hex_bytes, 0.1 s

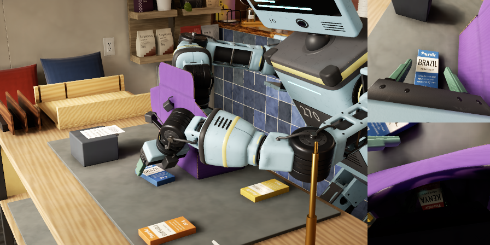R 28 529 1388, 0 100 1, -47 -1 88, 56. L -90 541 1276, -33 74 59, 87 0 50, 82. Base. Camera 580, -1 31 95, 100 2 0

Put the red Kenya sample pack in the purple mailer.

80280282680080080093F7E37FF82180080080040F800800800
